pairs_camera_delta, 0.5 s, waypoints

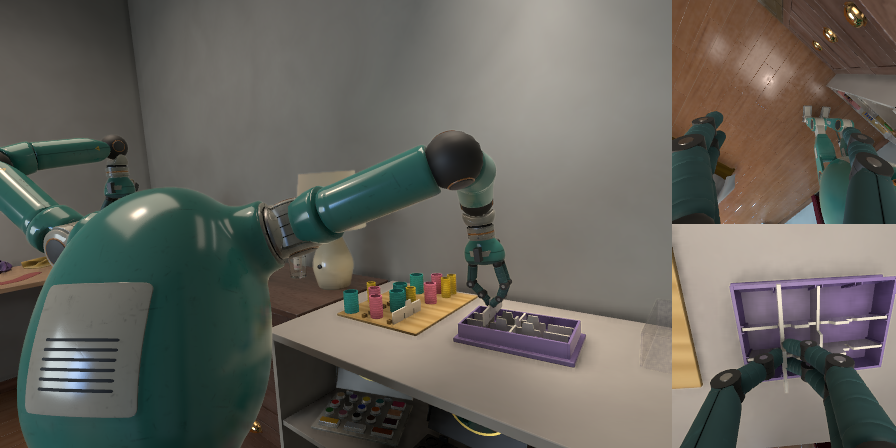R 364 176 925, 18 98 9, 75 -8 -65, 0, tips 0 -7 145, 12 7 146, -12 8 146. L -633 7 1182, 7 99 12, 98 -5 -18, 126, tips 0 75 145, 12 -74 147, -12 -74 147. Base. Camera 404, -7 -99 -12

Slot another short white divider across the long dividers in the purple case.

R: position x=+3 y=+39 z=+5 rotation rx=+0.3 ry=-0.1 rz=-0.2 thumb thumb_x=+0 thumb_y=+25 thumb_z=-15 index index_x=+0 index_y=-20 index_z=-11 middle middle_x=+0 middle_y=-18 middle_z=-9 | L: position x=+0 y=+0 z=+0 | base forward=+0 left=+0 turn_left=+0.0
